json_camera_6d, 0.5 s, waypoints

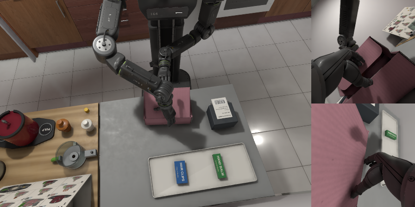R 38 59 972, -43 32 84, 76 63 14, 81, tips 10 -11 103, 18 82 106, 4 90 106, -11 90 102, -24 88 85. L 34 -75 1027, 6 98 20, 14 -20 97, 50, tips 12 -7 104, 18 -71 105, 3 -69 106, -10 -72 102, -23 -74 92. Base. Camera 982, -5 -47 -88
{"right": {"position": [0.038, 0.059, 0.972], "rotation": [0.488, -0.704, 0.516, 0.762, 0.632, 0.142], "gripper": 0.081, "thumb": [0.010, -0.011, 0.103], "index": [0.018, 0.082, 0.106], "middle": [0.004, 0.090, 0.106], "ring": [-0.011, 0.090, 0.102], "little": [-0.024, 0.088, 0.085]}, "left": {"position": [0.034, -0.075, 1.027], "rotation": [-0.989, 0.028, 0.146, 0.137, -0.202, 0.970], "gripper": 0.050, "thumb": [0.012, -0.007, 0.104], "index": [0.018, -0.071, 0.105], "middle": [0.003, -0.069, 0.106], "ring": [-0.010, -0.072, 0.102], "little": [-0.023, -0.074, 0.092]}, "base": [0.000, 0.000, 0.000]}

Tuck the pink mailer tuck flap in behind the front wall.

{"right": {"position": [0.036, 0.056, 0.979], "rotation": [0.581, -0.653, 0.486, 0.738, 0.675, 0.025], "gripper": 0.081, "thumb": [0.017, -0.009, 0.104], "index": [0.018, 0.080, 0.106], "middle": [0.004, 0.090, 0.106], "ring": [-0.011, 0.090, 0.102], "little": [-0.024, 0.088, 0.086]}, "left": {"position": [0.035, -0.070, 1.050], "rotation": [-0.988, 0.026, 0.151, 0.142, -0.216, 0.966], "gripper": 0.052, "thumb": [0.012, -0.007, 0.105], "index": [0.017, -0.073, 0.105], "middle": [0.003, -0.071, 0.105], "ring": [-0.010, -0.072, 0.102], "little": [-0.023, -0.074, 0.091]}, "base": [0.000, 0.000, 0.000]}
